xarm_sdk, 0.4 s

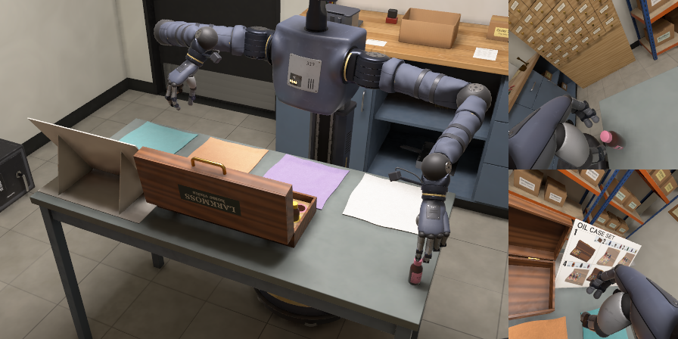R 450 -256 1083, 0 0 -100, 91 -42 0, 30, tips 15 24 125, 24 70 126, 6 70 126, -10 40 66, -22 39 59. L 502 593 914, -1 0 -100, -91 -41 1, 38, tips 15 -21 125, 24 -73 125, 6 -73 126, -10 -40 66, -22 -39 60. Base. Camera 1613 859 1885, -67 -49 -56, -58 82 -1
right.set_servo_cartesian([450.4, -255.7, 1082.5, -179.8, 0.1, 65.1])
right.set_gripper_position(267)
right.move_thumb(15.1, 24.4, 124.6)
right.move_index(24.2, 69.5, 125.6)
right.move_middle(5.9, 69.6, 125.6)
right.move_ring(-10.0, 40.1, 66.1)
right.move_little(-21.7, 39.5, 59.0)
left.set_servo_cartesian([501.8, 593.1, 914.3, 179.7, 0.3, -65.5])
left.set_gripper_position(332)
left.move_thumb(14.7, -20.6, 124.5)
left.move_index(24.1, -73.0, 125.4)
left.move_middle(5.9, -73.1, 125.5)
left.move_ring(-9.8, -39.9, 65.8)
left.move_little(-21.7, -39.0, 59.8)
base.move(0.0, 0.0, 0.0)

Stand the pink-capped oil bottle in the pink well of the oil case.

right.set_servo_cartesian([450.6, -256.0, 1082.5, -179.8, 0.1, 65.1])
right.set_gripper_position(268)
right.move_thumb(15.3, 24.3, 124.6)
right.move_ring(-10.0, 40.1, 66.3)
right.move_little(-21.5, 39.5, 59.0)
left.set_servo_cartesian([502.3, 592.7, 909.5, 179.8, 0.3, -65.5])
left.set_gripper_position(330)
left.move_thumb(14.8, -20.7, 124.5)
left.move_index(24.1, -73.1, 125.3)
left.move_middle(5.8, -73.2, 125.5)
left.move_ring(-9.9, -39.9, 65.0)
left.move_little(-21.2, -39.0, 59.3)
